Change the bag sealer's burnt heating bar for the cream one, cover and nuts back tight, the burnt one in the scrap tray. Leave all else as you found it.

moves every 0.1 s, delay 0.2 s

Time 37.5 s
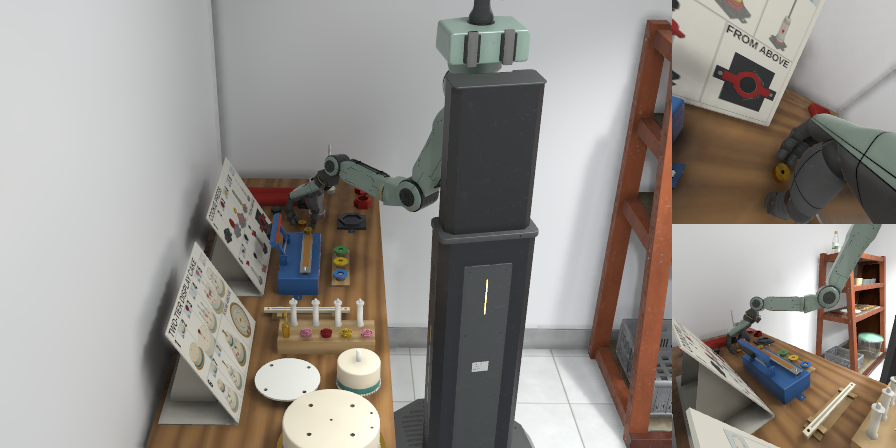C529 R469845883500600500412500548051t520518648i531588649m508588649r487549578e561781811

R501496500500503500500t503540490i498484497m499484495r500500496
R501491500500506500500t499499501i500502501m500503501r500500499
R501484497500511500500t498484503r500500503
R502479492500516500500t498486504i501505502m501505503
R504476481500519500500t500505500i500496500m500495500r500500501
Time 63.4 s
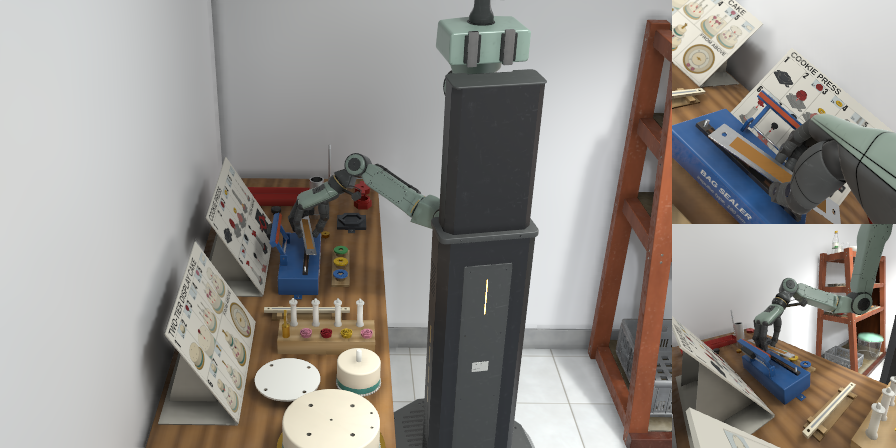C529 R475821824481598497403481485027t520533648i530579650m508579650r487552568e585790785

R503505541500486502500
R503506539502486497500
R502506536503486493500
R501506534504487491500
R501508533506488491500
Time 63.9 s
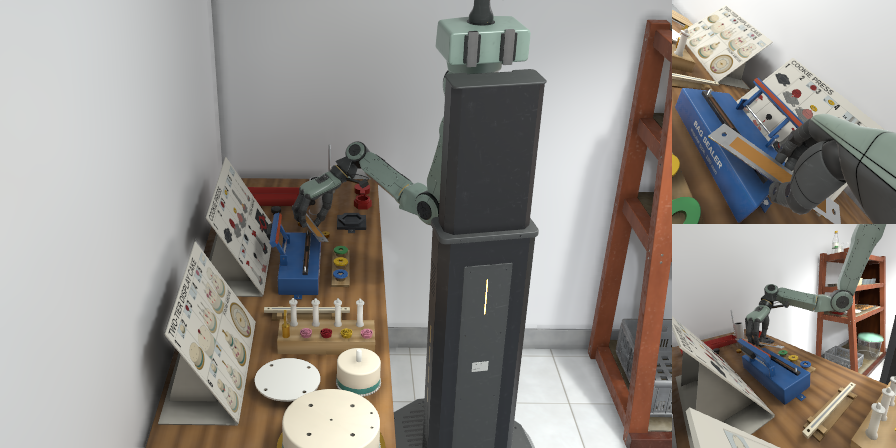C529 R476823845478597490412476460027t520533648i530579650m508579650r487552568e574787801

R502510534507488491500
R503512532506488492500
R503513531505488493500
R502517527504490495500
R502519521503492497500
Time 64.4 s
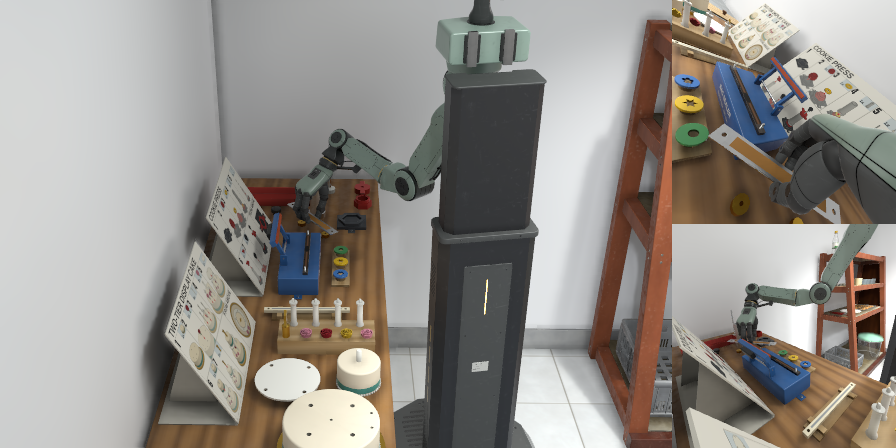C529 R477829864496600497422495438027t520533648i530579650m508579650r487552568e559777820

R502519514502494499500
R502517508501497500500
R502515502
R502511500
R501508499
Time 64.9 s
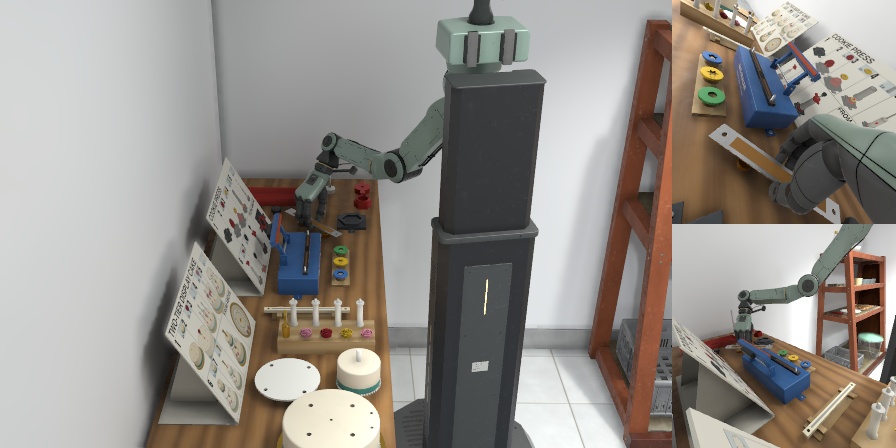C529 R478840873500600500430500429027t520533648i530579650m508579650r487552568e551768832

R501507499t501509498i500496499m499495499
R502505499t500503500i500499500m500498500
Rt500499500i500501500m501500500
R502501499m500501500
Ri500501500
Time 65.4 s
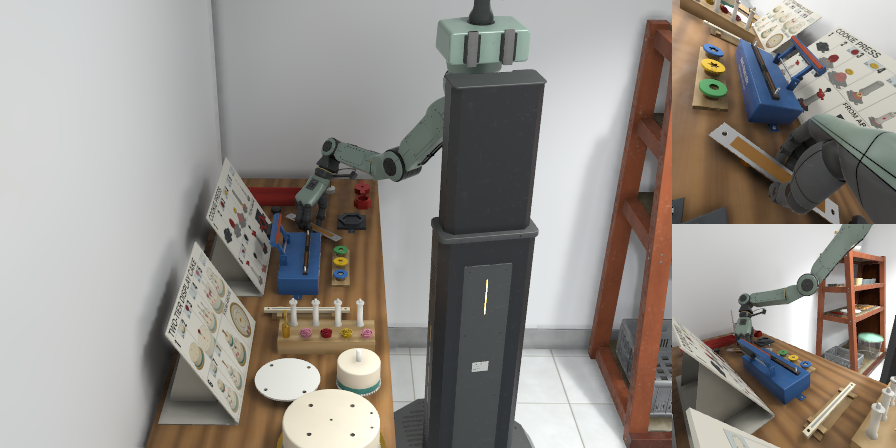C529 R478843873500600500430500429029t520532649i531580650m508579650r487552568e551767833

Rt500499500i500501500m500501500
Rt500497500i500503500m500503500
Rt500493500i500507500m500507500r500498503
Rt500493500i500507500m500507500r500497507
Rt500496500r500497508
Rr500499507
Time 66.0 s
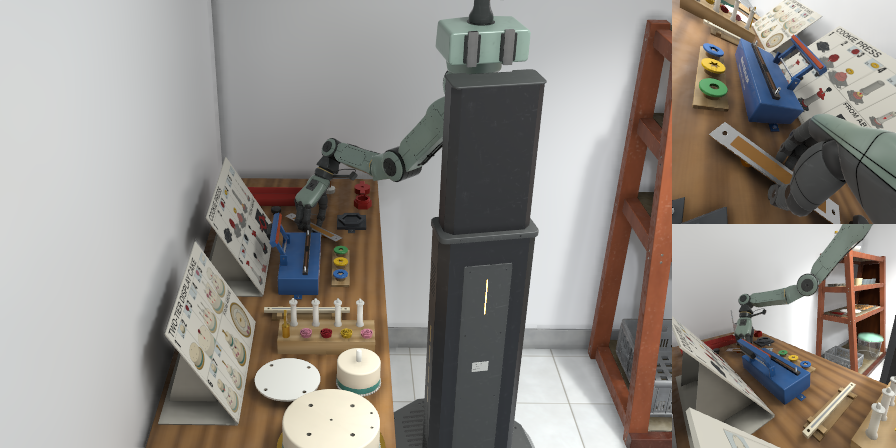C529 R478843873500600500430500429037t519528649i530584650m508584650r487552568e551767833

Rr500499505
hold
Rr500500502
hold
hold
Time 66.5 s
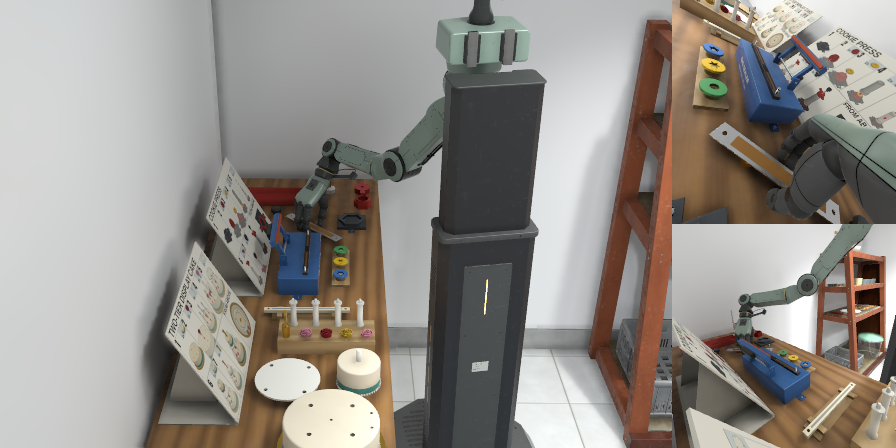C529 R478843873500600500430500429046t519524649i530589650m509588650r487548579e551767833

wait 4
R502497499
R502493499
R502487499
R501484499
R501486499
R502491499
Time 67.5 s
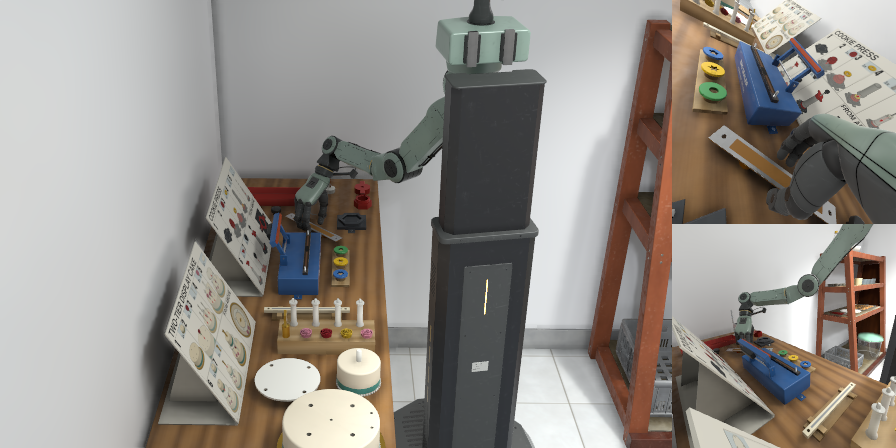C529 R478840873500600500430500429046t519524649i530589650m509588650r487549580e552768832

R502496500
hold
hold
hold
Rt500499500i500502500
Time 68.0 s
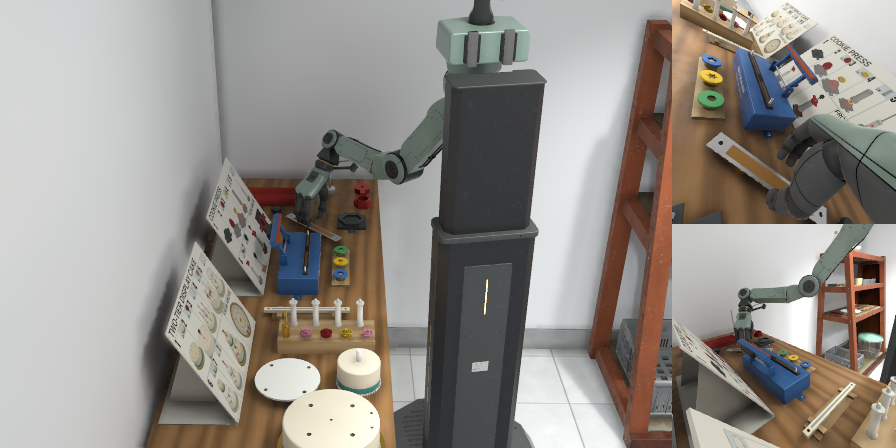C529 R478836873500600500430500429046t519524649i530589650m509588650r487549580e552768831

Rt500491502i498511502m499489494
Rt500478502i494524502m498470473
Rt500470500i494530499m499468455
Rt501473497i493524496m500479452
Rt500484497i494512496m501494469
Rt500493498
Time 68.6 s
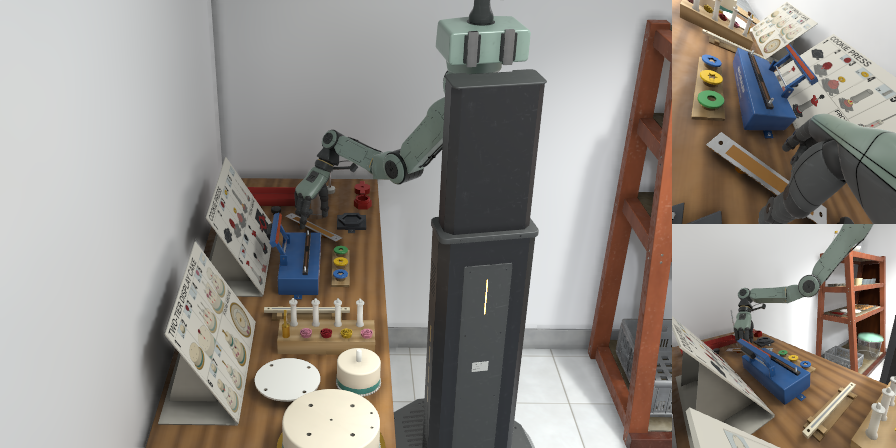C529 R478836873500600500430500429070t519498650i525618651m507556613r487549580e552768831

Rm501499495
hold
hold
R501498497500500501500t500505501i500494502m500500499
R501495495501501501500t500509501i500489502
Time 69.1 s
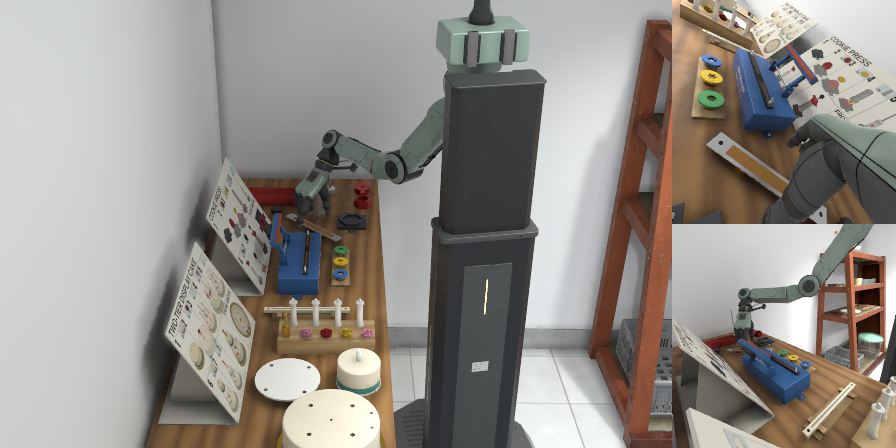C529 R478836873500600500430500429082t520487647i520625648m508552590r487549580e552768831

R501494492502503502500t500511501i500487501
R501493489502504504500t500511500i500488500
R502494487503504505500t500511500i500490500
R502494487503505505500t500511500i500490498
R502494486503505506500t500509498i500490492
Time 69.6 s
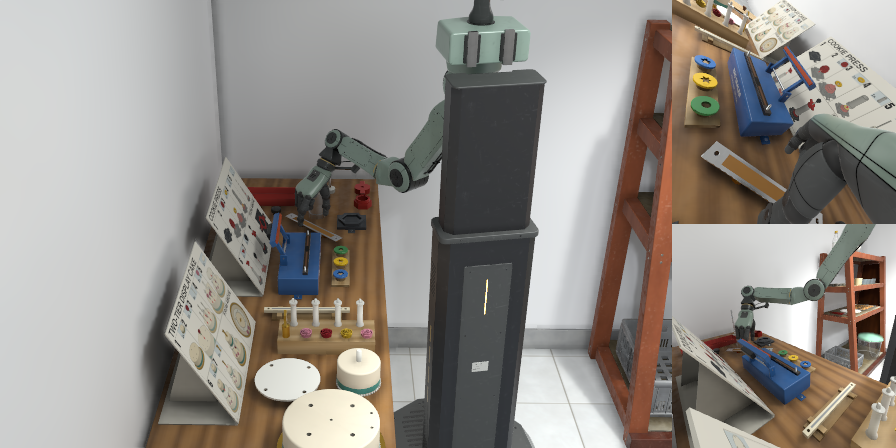C529 R477833869495600503427499432060t520501649i520609650m508552590r487549580e555773826

R502494485503505507500t500510492i501490486
R502494483503506507500t501511484i502491483
R501494482503506508500t502510483i502491489
R502494481503506509500t502508488i502491495
R502494481503507509500t501508495i501491499
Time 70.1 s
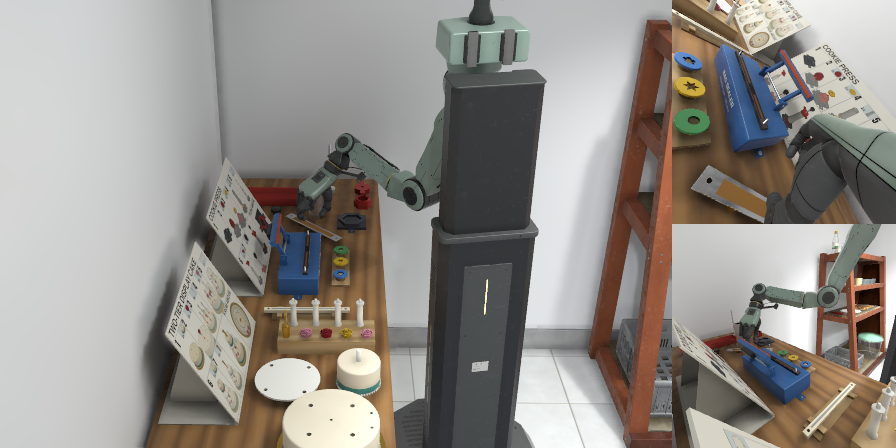C529 R477829861484598511420494440033t521519637i521591633m508552590r487549580e565782813

R501494480502507508500t500509498
R501494478500507508500t499498500i500499499
R501493476499508509500t500499499i500498499m500500498r500500498
R501493473498509508500t500496500i500499500m499500500r500499500
R500492469495510505500t501502500m500500501r500500501
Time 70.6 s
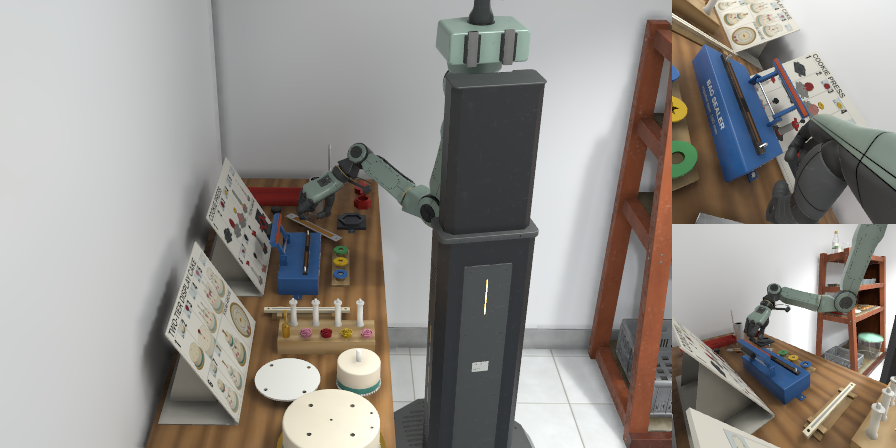C529 R477825850471594517415483451021t522527629i523581630m508552589r487549580e576788798

R500492466493512502500t500504500m500500501r500500501
R499494466492512499500t500505500
R498496468491511496500
R497497471491510492500t500502499i500497499m500500499r500500499
R497500473491510490500t500501500i500499500m500500501r499500500
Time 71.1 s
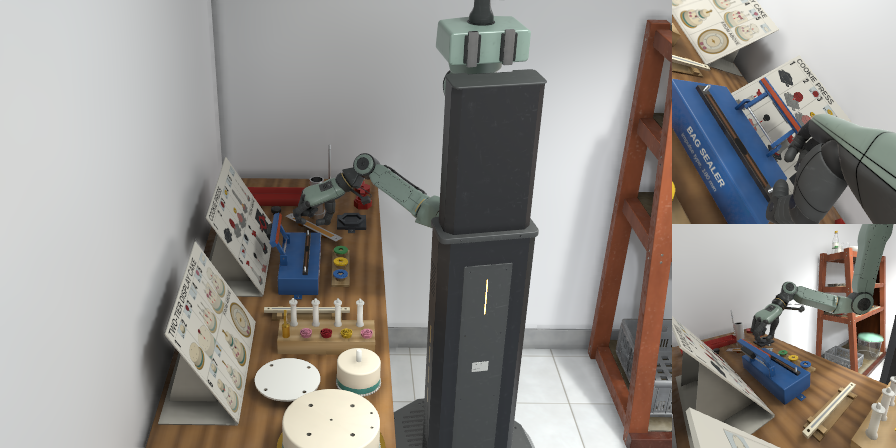C529 R476820832471595513407475473017t522530629i523580630m508552589r487548580e587790784

R497503473492511489500t500499500m500500501r500500501
R498507473493511488500t500501500i500501500r500500501
R498512476494509489500i500501500
R498517481496507491500
R499518488498504495500
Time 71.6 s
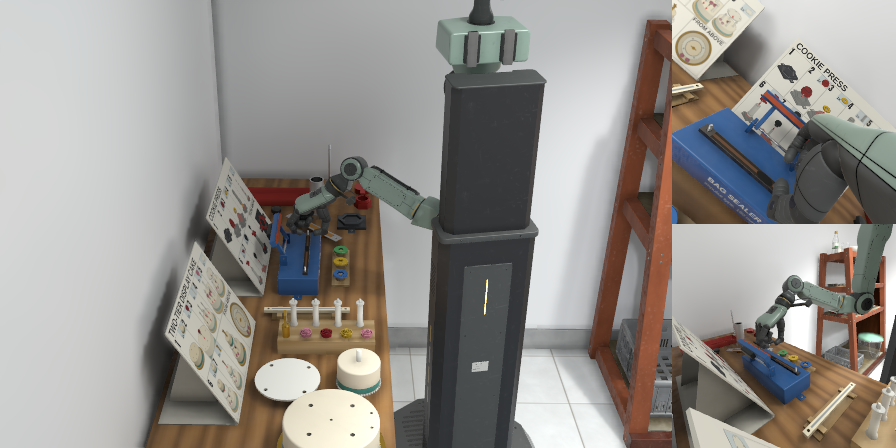C529 R474822816493600503400493496015t522531628i523580630m508552590r486548580e587790783

R501516494499502498500
R502514498
R501511500
R501508500
R502507500
